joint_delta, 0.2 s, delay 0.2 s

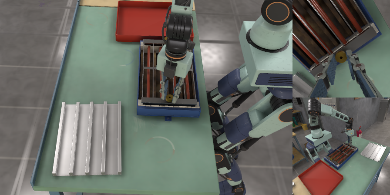R joints 25 52 73 122 -62 58 -166, 378 209 81, 0 1 -100, -93 37 0, 25. Torso joints 327. Base. Camera 477 982 941, -2 -66 -75, -100 -2 4

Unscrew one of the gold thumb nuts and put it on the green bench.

R501500502499502502490513 B500500500
